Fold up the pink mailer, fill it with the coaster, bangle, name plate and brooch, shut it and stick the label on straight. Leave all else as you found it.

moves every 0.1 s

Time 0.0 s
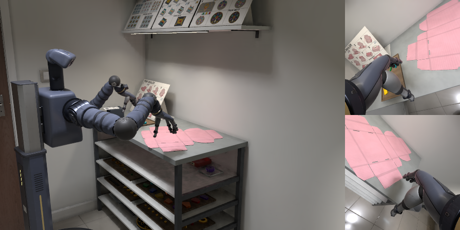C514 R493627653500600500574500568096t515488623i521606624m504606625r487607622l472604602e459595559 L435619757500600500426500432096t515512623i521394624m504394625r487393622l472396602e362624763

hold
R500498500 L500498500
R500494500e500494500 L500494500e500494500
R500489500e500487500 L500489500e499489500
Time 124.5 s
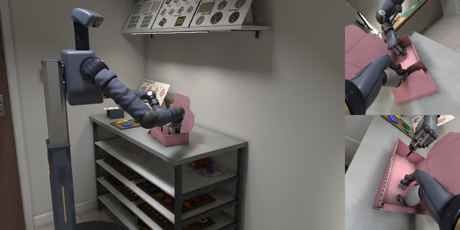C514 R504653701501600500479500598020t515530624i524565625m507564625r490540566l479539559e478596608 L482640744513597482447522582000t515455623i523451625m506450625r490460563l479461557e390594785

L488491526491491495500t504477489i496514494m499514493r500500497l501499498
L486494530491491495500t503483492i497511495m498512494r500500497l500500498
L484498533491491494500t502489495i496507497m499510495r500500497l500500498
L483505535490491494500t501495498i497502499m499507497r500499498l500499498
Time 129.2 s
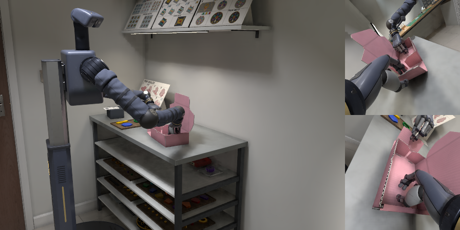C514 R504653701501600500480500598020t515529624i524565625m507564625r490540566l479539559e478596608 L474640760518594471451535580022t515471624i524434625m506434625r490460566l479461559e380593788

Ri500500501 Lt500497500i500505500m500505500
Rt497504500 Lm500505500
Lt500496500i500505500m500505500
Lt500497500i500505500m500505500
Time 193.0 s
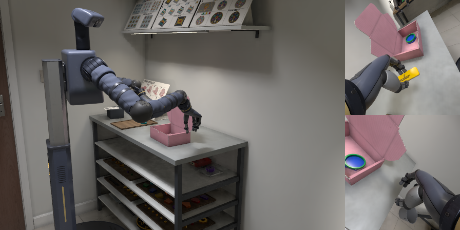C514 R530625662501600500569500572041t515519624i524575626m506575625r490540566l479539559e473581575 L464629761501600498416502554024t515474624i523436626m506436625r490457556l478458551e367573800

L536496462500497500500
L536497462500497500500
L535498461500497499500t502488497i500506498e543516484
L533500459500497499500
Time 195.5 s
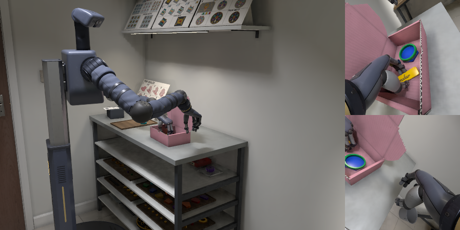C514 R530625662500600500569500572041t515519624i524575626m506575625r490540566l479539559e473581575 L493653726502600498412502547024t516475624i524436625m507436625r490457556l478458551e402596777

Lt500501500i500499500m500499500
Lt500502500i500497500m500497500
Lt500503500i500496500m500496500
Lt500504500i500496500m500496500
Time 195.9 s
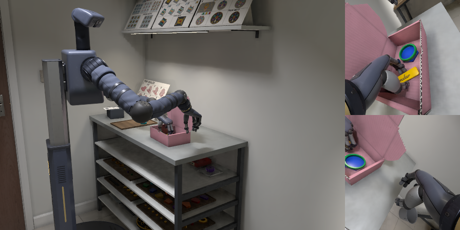C514 R530625662500600500569500572041t515519624i524575626m506575625r490540566l479539559e473581575 L493653726501600498412502547030t516477624i524433625m507432625r490457556l478458551e402596777

Lt500504500
Lt500504500
L500498500
L500491500
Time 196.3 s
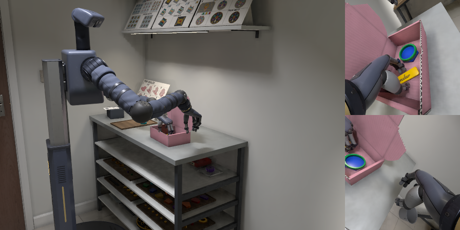C514 R530625662500600500569500572041t515519624i524575626m506575625r490540566l479539559e473581575 L493652726501600498412502547036t515481624i524431625m507430625r490457556l478458551e402596777

L500481500t500498500i500498500m500499500r500502502l500501502
L500468500t500497500r500501504l500501503
L498459502500499500500t500498500i500497500m500498500r500503505l501502506
L496458506500497500500r500501506l501501503
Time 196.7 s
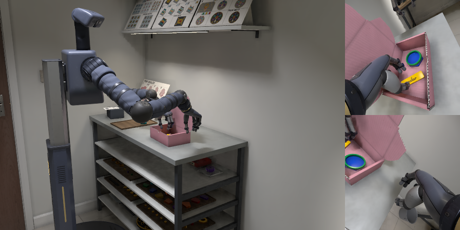C514 R530625662500600500569500572041t515519624i524575626m506575625r490540566l479539559e473581575 L492637727502600498411503546035t516479624i524428625m507429625r490459560l478460555e402593781

L491465514500495500500t499502500i500498500m500497500r500500504
L483476526500491501500r500500504l500500502
L476486536500487501500t500503500i499497500m500497500r500500502
L472494542500485500500t500502500r500500502
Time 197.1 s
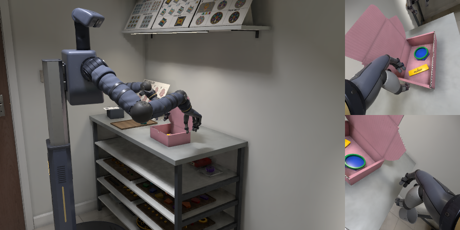C514 R530625662500600500569500572041t515519624i524575626m506575625r490540566l479539559e473581575 L484628740502600499405502531041t515481624i524426626m507426625r490460565l478460557e394588788

L469498545500483500500t500503500i500497500m500497500l500500502
L469500547500483501500r500500501
L470502547500483501500t500503500i500497500m500497500e458482516
L471504546500483500500e460479514
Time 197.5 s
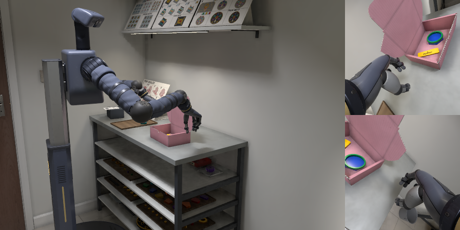C514 R530625662500600500569500572041t515519624i524575626m506575625r490540566l479539559e473581575 L470628760502600499400502505047t515484624i524422626m507422625r490460566l478460559e374582796

L471504547501483500500t500503500i500497500m500497500l501501501
L470504547501483501500
L471504547500483501500t500503500i500497500m500497500
L471505547500483500500
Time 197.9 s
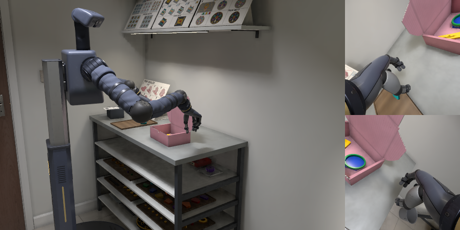C514 R530625662500600500569500572041t515519624i524575626m506575625r490540566l479539559e473581575 L458630779502600500402502482052t515486624i524420626m507420625r490460566l479461560e357572800

L471504546500483500500t500502500i500498500m500498500
L472504544500484501500
L476503539500486501500
L483502528501490500500
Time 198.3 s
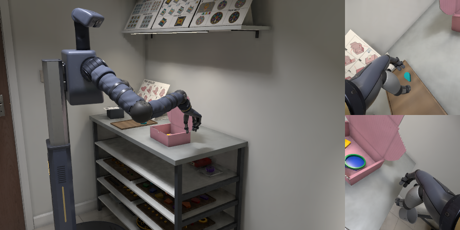C514 R530625662500600500569500572041t515519624i524575626m506575625r490540566l479539559e473581575 L445631799501600500410501457055t515488624i524418626m507418625r490460566l479461560e346561801

L490502517501494500500
L495501507500497500500
hold
hold
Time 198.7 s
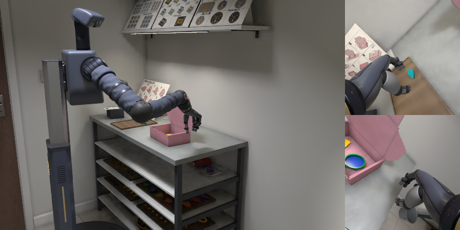C514 R530625662500600500569500572041t515519624i524575626m506575625r490540566l479539559e473581575 L443632802502600500412502453055t515488624i524418626m507418625r490460566l479461560e344558801

L505507502500498500500t500501500i500499500
L510516505500496500500
L515525507500495500500
L517531509501494500500
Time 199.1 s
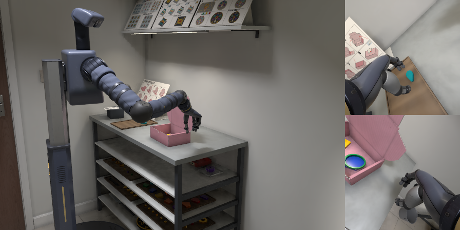C514 R530625662501600500569500572041t515519624i524575626m506575625r490540566l479539559e473581575 L448640805502600500415501448056t515489624i524417626m507418625r490460566l479461560e348566800

L513530507501495500500
L507526504500497500500
L503520502
L500515500
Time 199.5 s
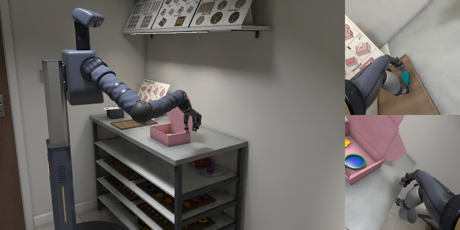C514 R530625662500600500569500572041t515519624i524575626m506575625r490540566l479539559e473581575 L451651807501600500417501444056t515489624i524417626m507418625r490460566l479461560e353576797

L499510500
L500507500
hold
Lt501499500
Lt501491500i500508500m500509500
